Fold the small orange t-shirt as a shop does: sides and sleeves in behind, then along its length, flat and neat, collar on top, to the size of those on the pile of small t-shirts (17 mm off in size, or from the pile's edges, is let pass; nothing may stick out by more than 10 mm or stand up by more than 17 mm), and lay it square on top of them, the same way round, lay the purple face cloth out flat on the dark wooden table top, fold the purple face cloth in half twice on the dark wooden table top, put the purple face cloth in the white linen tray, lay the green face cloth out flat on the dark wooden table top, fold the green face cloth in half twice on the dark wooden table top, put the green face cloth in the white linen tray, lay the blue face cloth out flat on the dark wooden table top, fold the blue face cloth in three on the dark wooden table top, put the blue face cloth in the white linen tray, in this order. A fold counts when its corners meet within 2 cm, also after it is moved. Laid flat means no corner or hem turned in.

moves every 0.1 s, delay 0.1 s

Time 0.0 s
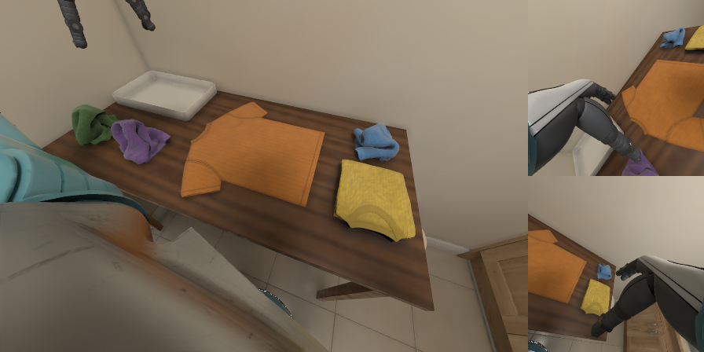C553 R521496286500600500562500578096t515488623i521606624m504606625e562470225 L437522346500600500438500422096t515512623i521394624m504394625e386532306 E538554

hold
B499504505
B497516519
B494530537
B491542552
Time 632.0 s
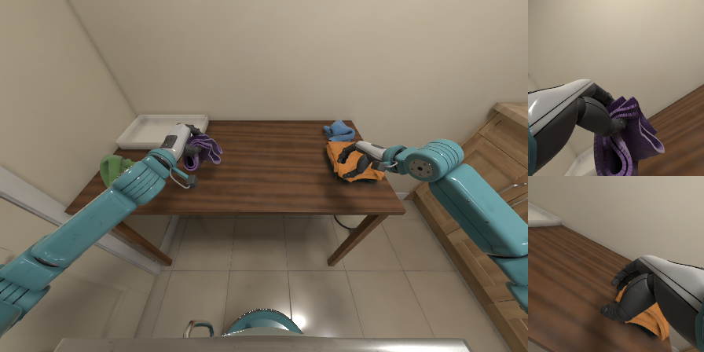C548 R564599346466593516501483599041t515519624i521575625m504575625e615582254 L448581359522569569500570429006t516463624i521441625m504442625e387584259 E500549

L462487511
L462490511
L462491511
L461493510
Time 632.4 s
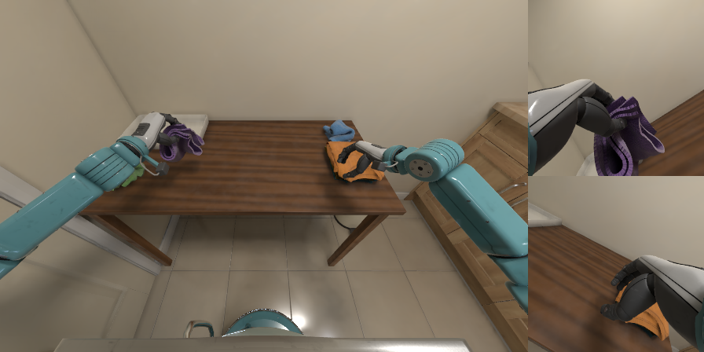C548 R564598346466593516501483599041t515519624i521575625m504575625e615582254 L434576363521569569499571429006t516463624i521441625m504442625e380576257 E500549

L461494511
L461495511
L461496511
L460496511
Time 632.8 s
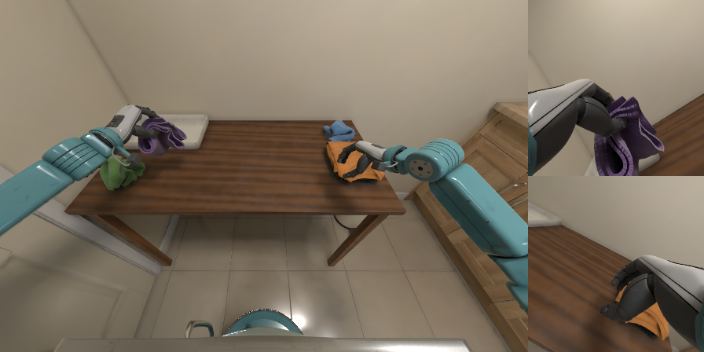C548 R564598346466593516501483599041t515519624i521575625m504575625e615582254 L416574368521569569499571429006t516463624i521441625m504442625e373565253 E500549

L460497511
L460497511
L461498510
L467498508
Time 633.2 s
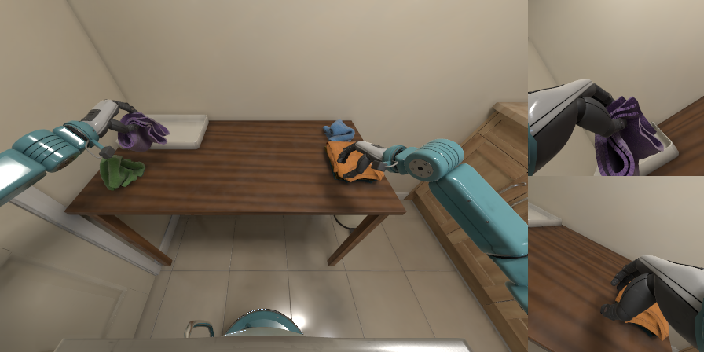C548 R564598346466593516501483599041t515519624i521575625m504575625e615582254 L399573373521569569499571430006t516463624i521441625m504442625e370557253 E500549

L476499506
L487500503
L496500501
hold
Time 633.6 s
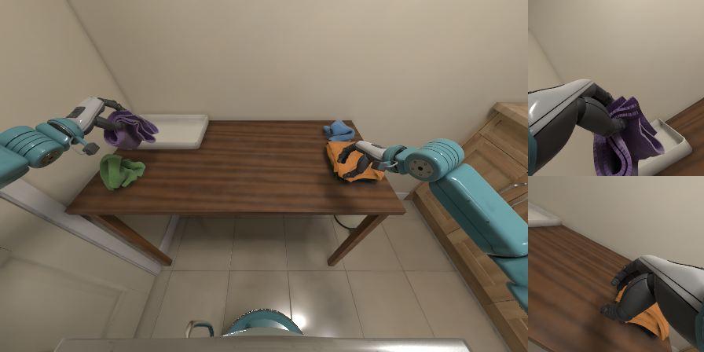C548 R564598346466593516501483599041t515519624i521575625m504575625e615582254 L393572375521569569499571430006t516463624i521441625m504442625e369552254 E500549

L500500500
hold
hold
hold
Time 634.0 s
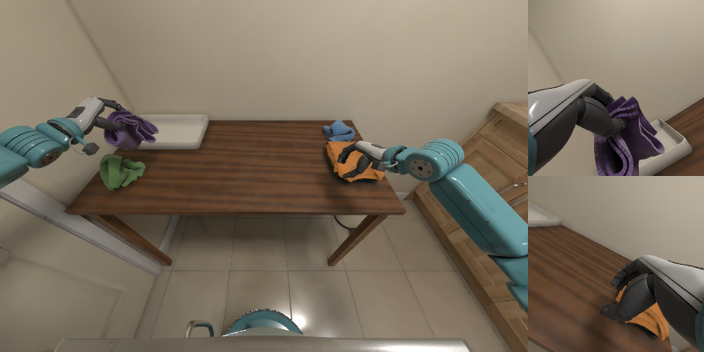C548 R564598346466593516501483599041t515519624i521575625m504575625e615582254 L393572375521569569499571430006t516463624i521441625m504442625e369552254 E500549

B502501500
B508502500
B519505500
B531508501
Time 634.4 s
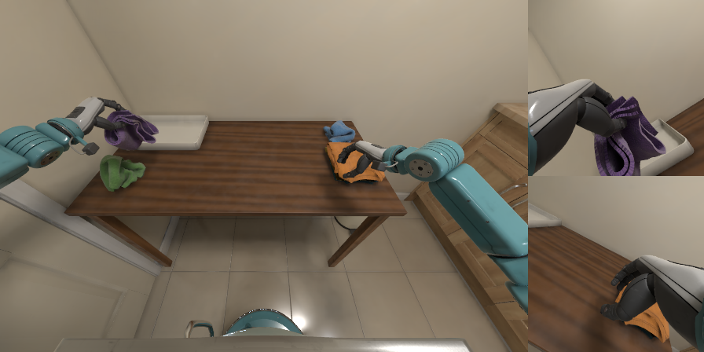C548 R564598346466592517501482598041t515519624i521575625m504575625e615582254 L393572375521569570499571430006t516463624i521441625m504442625e369553255 E500549

B542511501
B551513501
B557515501
B560516502
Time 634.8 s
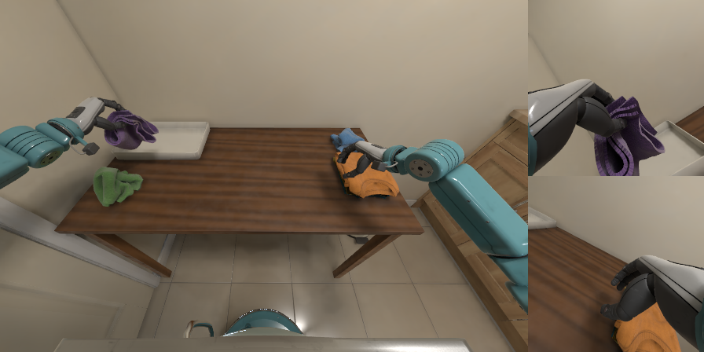C548 R564598346466593517501483598041t515519624i521575625m504575625e616582251 L393572375521569569499571430006t516463624i521441625m504442625e370553251 E500549

B562516502
B561516501
B558515501
B552514501
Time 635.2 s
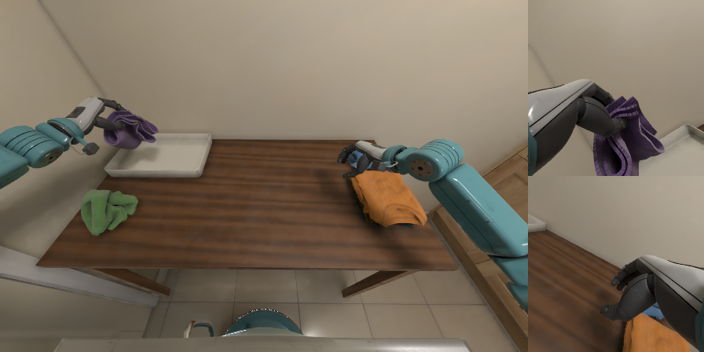C548 R564598346466593516501483599041t515519624i521575625m504575625e616582250 L393573375521569569499571429006t516463624i521441625m504442625e370552250 E500549

B544512501
B535509501
B524506501
B512503500
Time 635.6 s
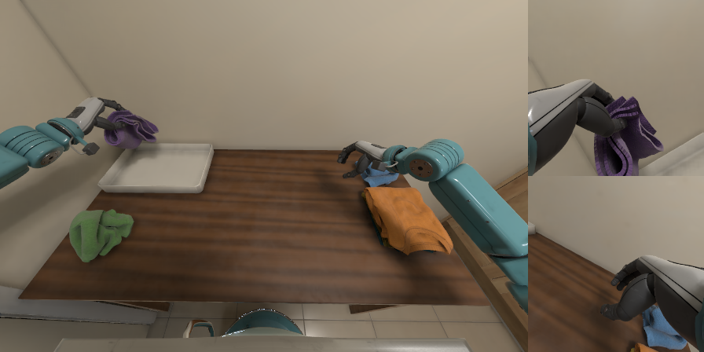C548 R564598346466593516501483599041t515519624i521575625m504575625e616582252 L393573375521569569499571429006t516463624i521441625m504442625e370552252 E500549

hold
hold
hold
hold
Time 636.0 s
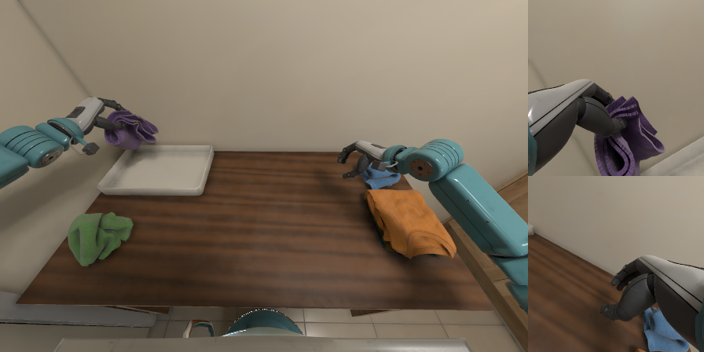C548 R564598346466593516501483598041t515519624i521575625m504575625e615582254 L393572375521569569499571430006t516463624i521441625m504442625e369552254 E500549

hold
hold
hold
hold
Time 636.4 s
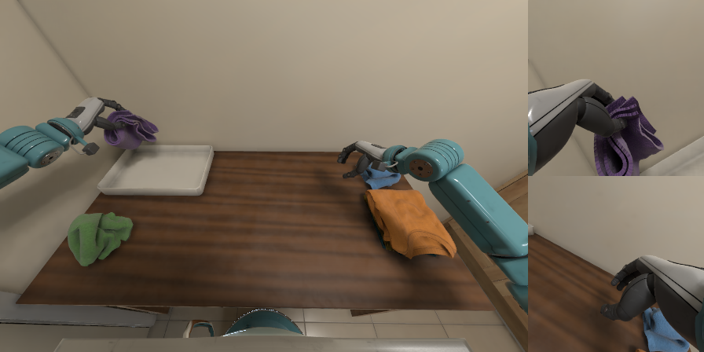C548 R564598346466593516501483599041t515519624i521575625m504575625e615582254 L393572375521569569499571430006t516463624i521441625m504442625e369552254 E500549

hold
hold
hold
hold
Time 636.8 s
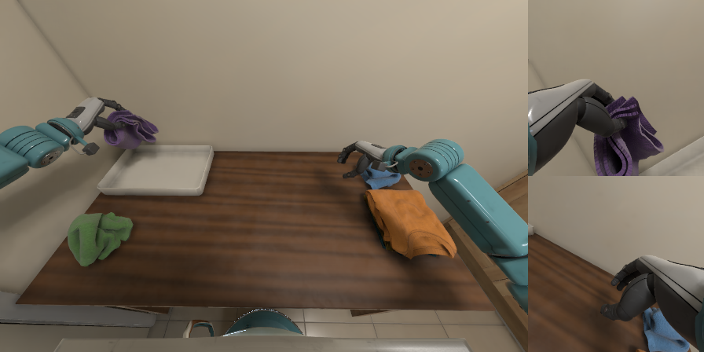C548 R564598346466593516501483599041t515519624i521575625m504575625e615582254 L393572375521569569499571430006t516463624i521441625m504442625e369552254 E500549

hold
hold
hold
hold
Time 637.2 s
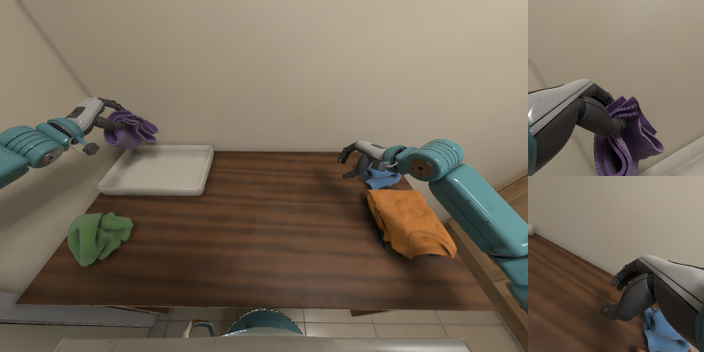C548 R564598346466593516501483599041t515519624i521575625m504575625e615582254 L393572375521569569499571430006t516463624i521441625m504442625e369552254 E500549

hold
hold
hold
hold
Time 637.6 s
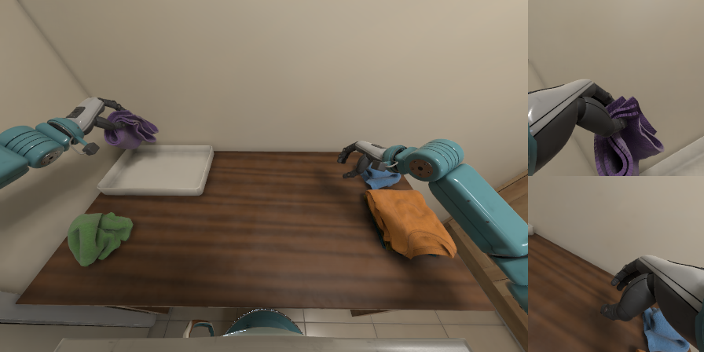C548 R564598346466593516501483599041t515519624i521575625m504575625e615582254 L393572375521569569499571430006t516463624i521441625m504442625e369552254 E500549

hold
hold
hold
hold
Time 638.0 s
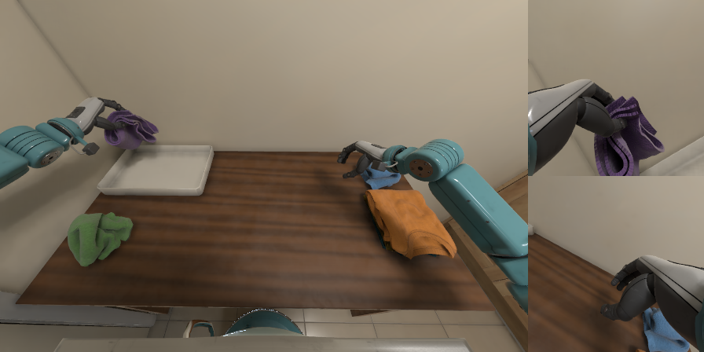C548 R564598346466593516501483599041t515519624i521575625m504575625e615582254 L393572375521569569499571430006t516463624i521441625m504442625e369552254 E500549

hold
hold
L496501503
L490503506501500500500
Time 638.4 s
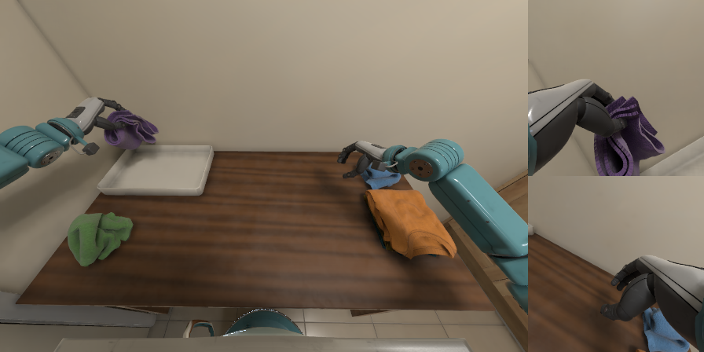C548 R564598346466593516501483599041t515519624i521575625m504575625e615582254 L392573375521569569499571430006t516463624i521441625m504442625e369552254 E500549

L485506509502500500500
L482508511502500500500
L481509512503500500500
L482510512503500500500
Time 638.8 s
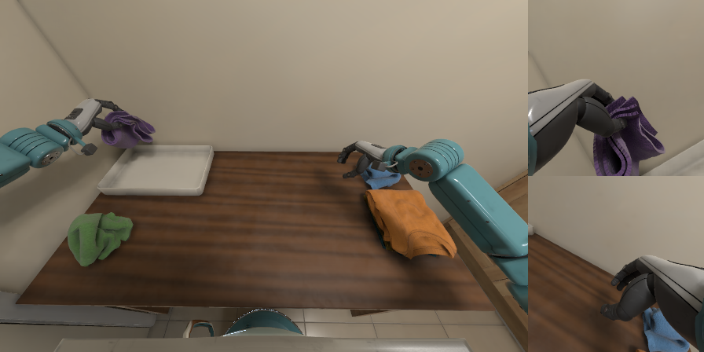C548 R564598346466593516501483599041t515519624i521575625m504575625e615582254 L386575379521567571499573431006t516463623i521441625m504442625e370551257 E500549

L484513510502500500500
L486513509502500500500
L488514509502500500500t501483494
L489514508503500500500
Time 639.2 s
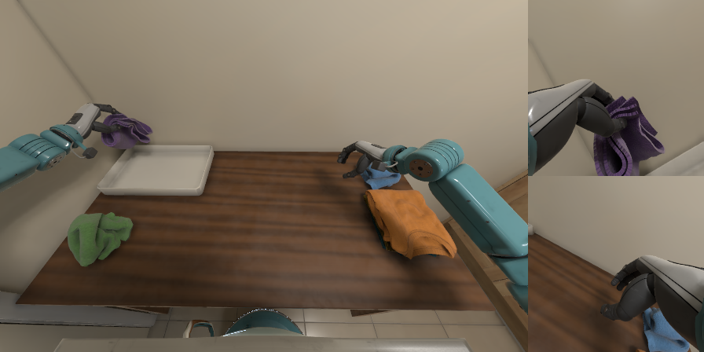C548 R564598346466593516501483599041t515519624i521575625m504575625e615582254 L380580383522564573499575434006t516463623i521441625m504442625e373552263 E500549

L492516507
L493518506502499500500
L494521505502500500500
L494523505502500500500m500506497
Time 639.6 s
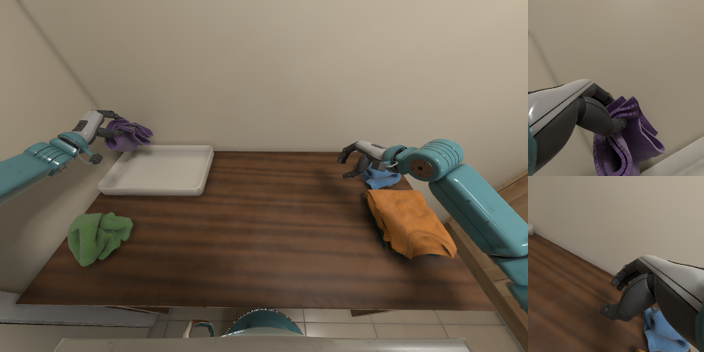C548 R564598346466593516501483599041t515519624i521575625m504575625e615582254 L376588386522562576499577437006t516462624i521441625m504442625e378557269 E500549

L496523504
L498521501501499500500
L501519497
L503518492499500501500
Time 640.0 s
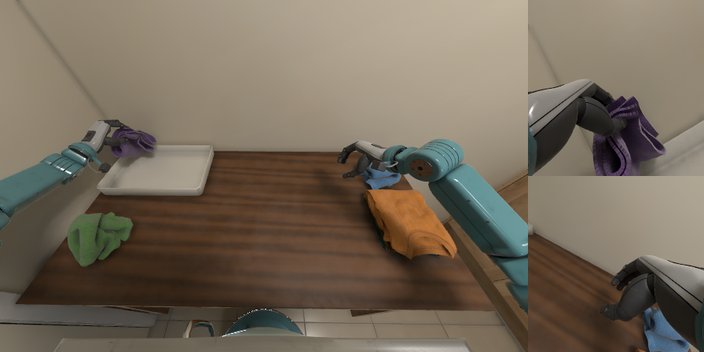C548 R564598346466593516501483599041t515519624i521575625m504575625e615582254 L375597387521561577500578438006t516462624i521441625m504442625e382563272 E500549

L505516487498500500500
L505516484498500500500
L505516485497500500500
L506516487496501500500
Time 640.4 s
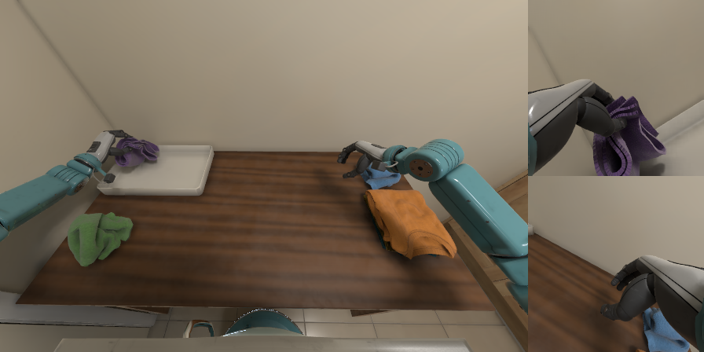C548 R564598346466593516501483599041t515519624i521575625m504575625e615582254 L377604381521563574499576435006t516462624i521441625m504442625e380565267 E500549

L506517488495501499500
L505517488495501499500
L504513490496501499500
L503509493497501500500
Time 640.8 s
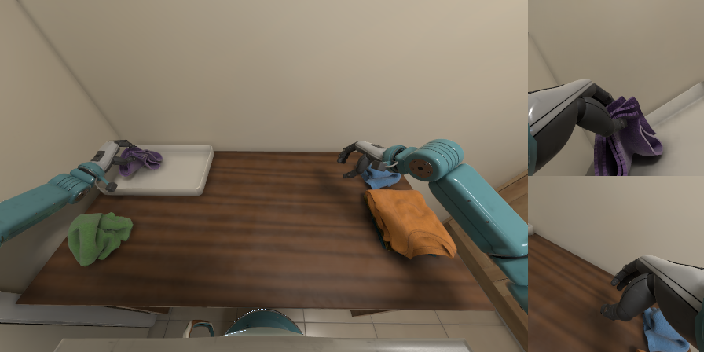C548 R564598346466593516501483599041t515519624i521575625m504575625e615582254 L380611376523568570499572431006t516463624i521441625m504442625e378566263 E500549

L502505496498500500500
hold
L500500500
hold
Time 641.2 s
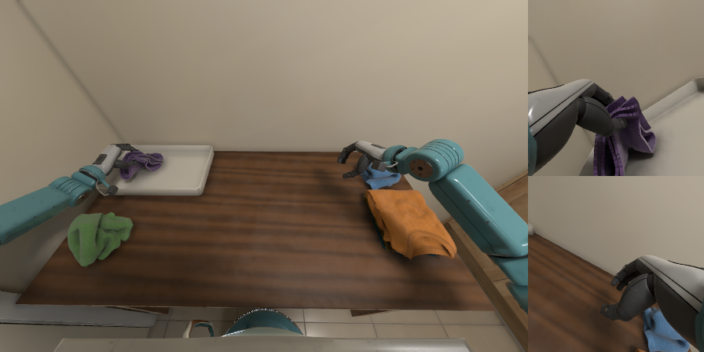C548 R564598346466593516501483599041t515519624i521575625m504575625e615582254 L380612375523569569499571429006t516463624i521441625m504442625e377566263 E500549

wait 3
L501501498499500500500
L503503495498501499500
L505505492496501499500
L506506491495501499500
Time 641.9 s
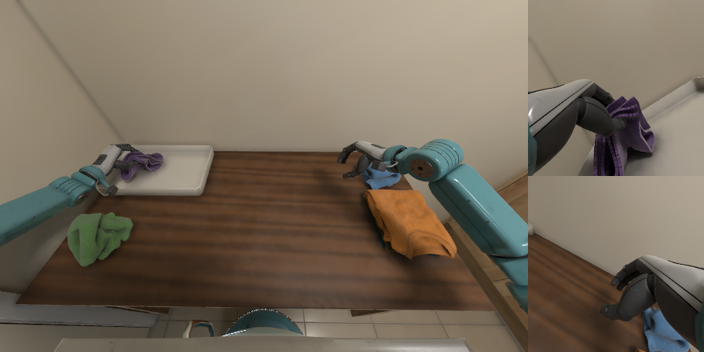C548 R564598346466593516501483599041t515519624i521575625m504575625e615582254 L381613374524570567499569428006t516463624i521441625m504442625e376565261 E500549

L507507490494501499500
L508507490494501499500
L508507490494501499500
L508507490494501499500
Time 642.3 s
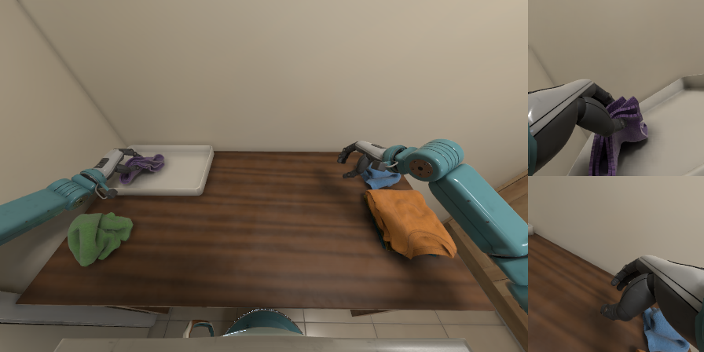C548 R564598346466593516501483599041t515519624i521575625m504575625e615582254 L384616369526575561499563422006t516463624i521442625m504442625e374563259 E500549

L508508490494501498500
L509508491494501498500
L508509493493501498500
L507509494492501499500
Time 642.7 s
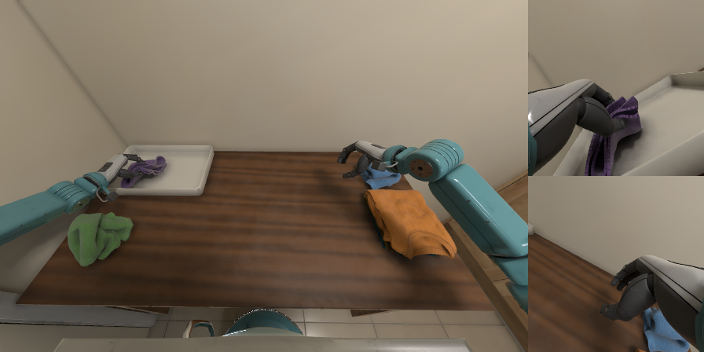C548 R564598346466593516501483599041t515519624i521575625m504575625e615582254 L387619366528579555500557418006t516463624i521442625m504442625e373562257 E500549

L506508495493501499500
L505506497495501499500
hold
hold
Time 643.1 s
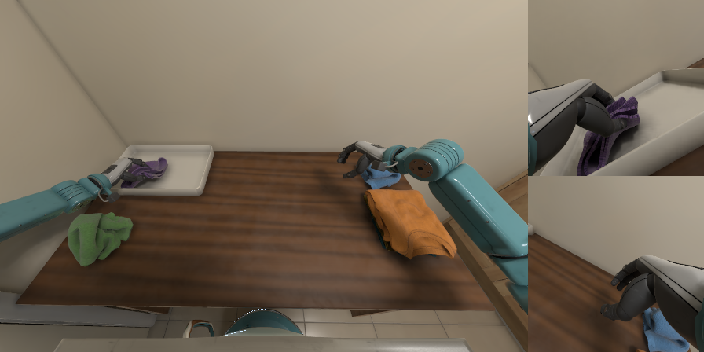C548 R564598346466593516501483599041t515519624i521575625m504575625e615582254 L390623363530584546499549413006t516463624i521442625m504442624e373559259 E500549

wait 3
L501500500
hold
hold
L501500500
hold
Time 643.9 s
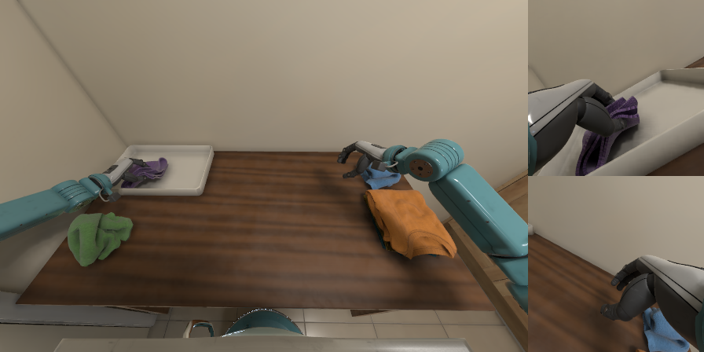C548 R564598346466593516501483599041t515519624i521575625m504575625e615582254 L390623363530584546499549413006t516463624i521442625m504442624e373559259 E500549

hold
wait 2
L500502500499500500500
L500504499
L500506499498500499500
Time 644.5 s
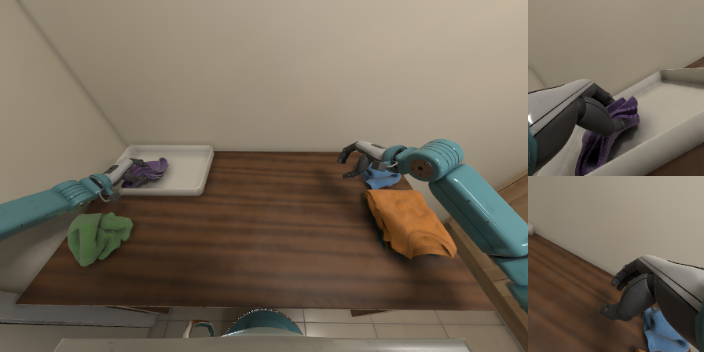C548 R564598346466593516501483599041t515519624i521575625m504575625e615582254 L390623363530584546499548412006t516463624i521442625m504442624e373560259 E500549

L500508499497501499500
L500509501497501500500
L500509501497500500500
L500507501497500500500
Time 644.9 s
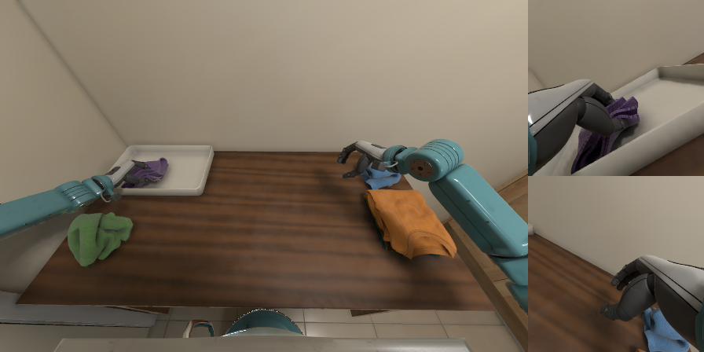C548 R564598346466593516501483599041t515519624i521575625m504575625e615582254 L390627363531585542499545411006t516463624i521442625m504443624e374560262 E500549

L500505501
L500503500499500500500
L500502500
hold
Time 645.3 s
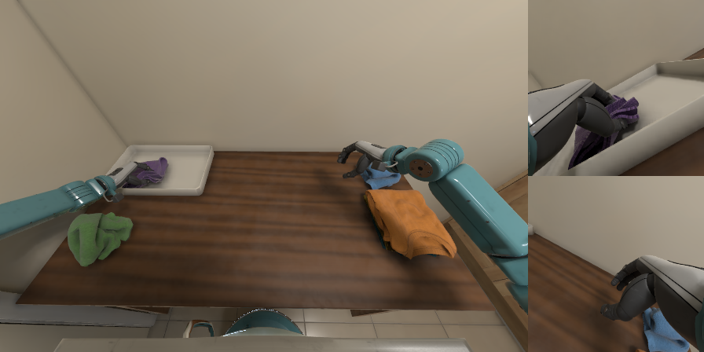C548 R564598346466593516501483599041t515519624i521575625m504575625e615582254 L390629363531586540499543410006t516464624i521442625m504443624e375560263 E500549

Li499512496
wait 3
L499501500
hold
hold
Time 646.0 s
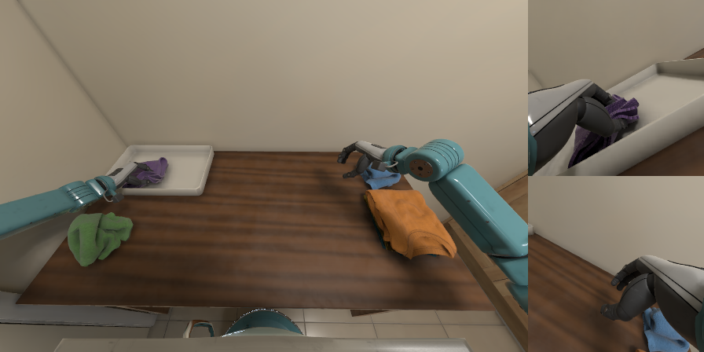C548 R564598346466593516501483599041t515519624i521575625m504575625e615582254 L390629363531586540499543410006t516464624i521443625m504443624e375560263 E500549

hold
L500500501499500500500t501483494i500511496m500505499
L500499502t500491497i500505498m500501500
L500499503498500500500t500504500i500495500m500493501
L500499503498500500500t499503500i500497500m500496501
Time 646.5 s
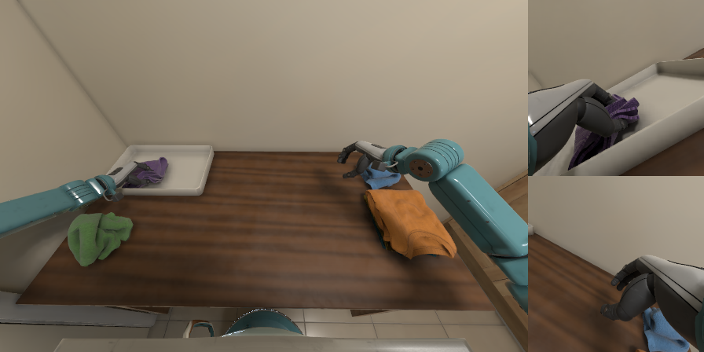C548 R564598346466593516501483599041t515519624i521575625m504575625e615582254 L390629364531587539499541409010t516466624i521441625m504441625e375559264 E500549

L501499502497500500500t499508500i500492500m500491501
L501499501495500500500t499505500i500496500m500496500
L501499500494500500500t500509500i500491500m500491500
L501500499493500500500t500502500i500498500m500498500
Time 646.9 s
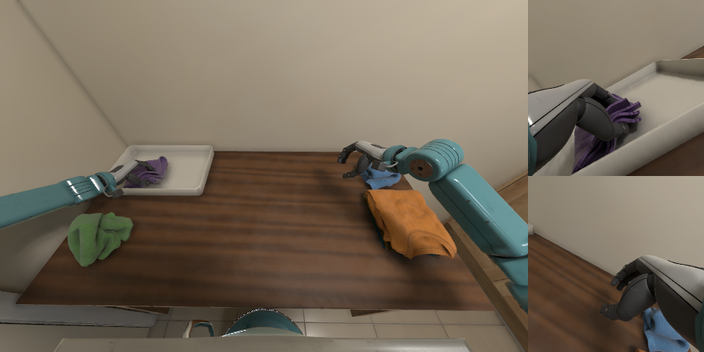C548 R564598346466593516501483599041t515519624i521575625m504575625e615582254 L390628364531589534499536407025t515473624i521434625m504433625e376555267 E500549

L501501498492500500500t500506500i500494500m500494500
L500500498491500500500t500505500i500495500m500495500
L500498498490500500500
L500497498490500500500m500498500
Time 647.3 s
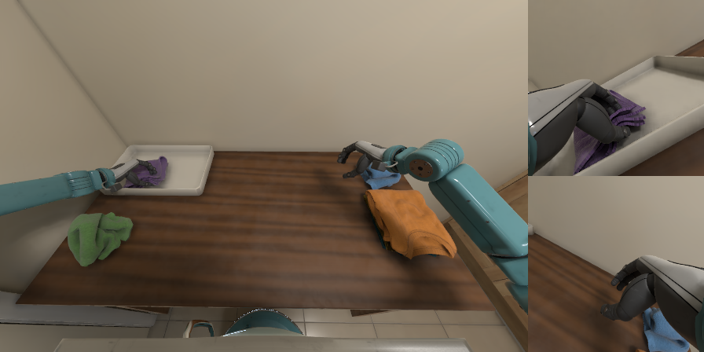C548 R564598346466593516501483599041t515519624i521575625m504575625e615582254 L391628363531592522499524403037t515479624i521427625m504427625e377548272 E500549

L499495498491500500500
L499493498493500500500
L499489497496500500500
L500486496
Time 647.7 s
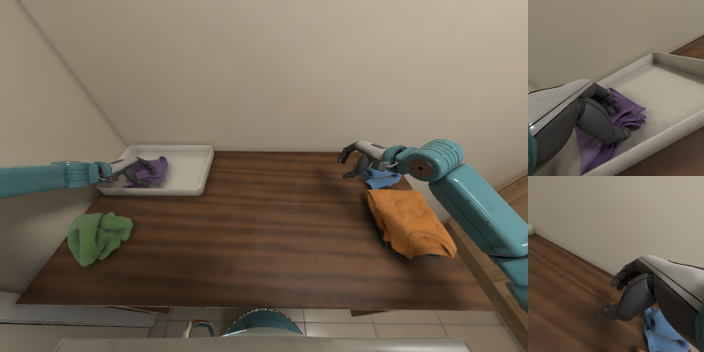C548 R564598346466593516501483599041t515519624i521575625m504575625e615582254 L390626362531594514499514401039t515480624i521426625m504426625e379542275 E500549

L500483494501500500500e491489488
L500480492503500500500e486493479
L500478488505500500500e484492475
L500476485505500500500
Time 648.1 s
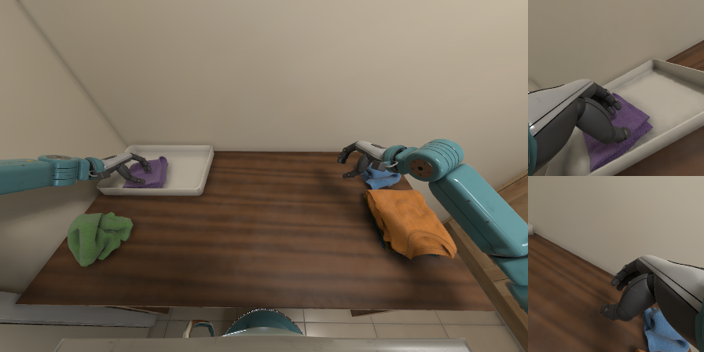C548 R564598346466593516501483599041t515519624i521575625m504575625e615582254 L390618359531594516499517401039t515480624i521426625m504426625e376537271 E500549

L500475483504500500500
L500475484504500500500
L500483488503500500500
L500493495
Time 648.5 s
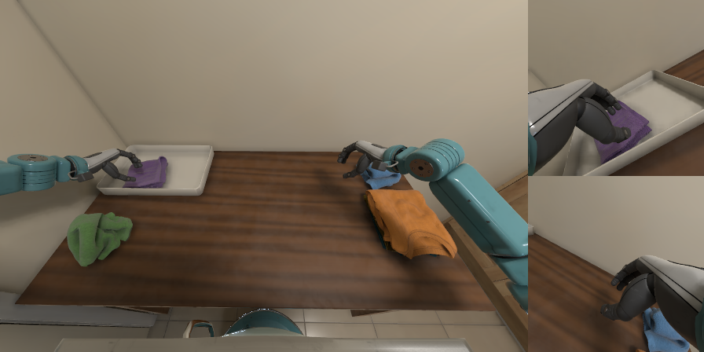C548 R564598346466593516501483598041t515519624i521575625m504575625e615582254 L390607352531593522499524403039t515480624i521426625m504426625e369532258 E500549

hold
hold
hold
hold
L500500500
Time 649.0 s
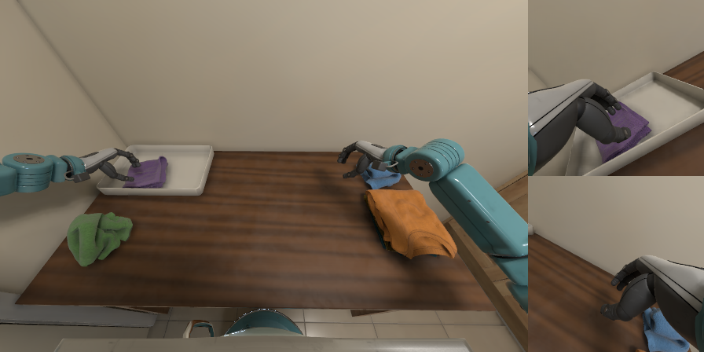C548 R564598346466593516501483599041t515519624i521575625m504575625e615582254 L390607352531593522499524403039t515480624i521426625m504426625e369532257 E500549

Le499507496
hold
Le498509494
hold
